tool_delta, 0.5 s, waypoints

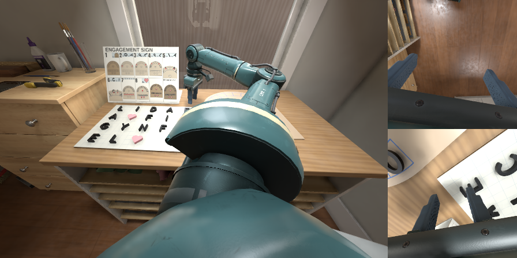R -7 310 606, -6 100 4, -43 1 -90, 45. L -386 61 -143, 0 100 0, -31 0 -95, 110. Base. Head -72 40. Camera 1196, 0 64 76, 100 0 0

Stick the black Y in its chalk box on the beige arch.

R409611506511483564500 L500500500 B500500500
